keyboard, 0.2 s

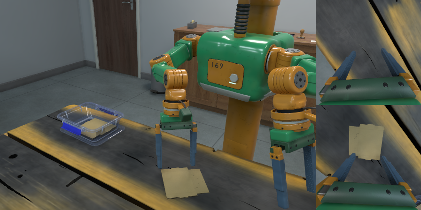R 51 443 586, 2 97 -24, -99 -1 -13, 80. L 281 380 402, 15 94 -31, -87 -2 -49, 80. Camera 474, 0 42 91, 100 0 0

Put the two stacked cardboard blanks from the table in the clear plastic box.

R> a1 f4
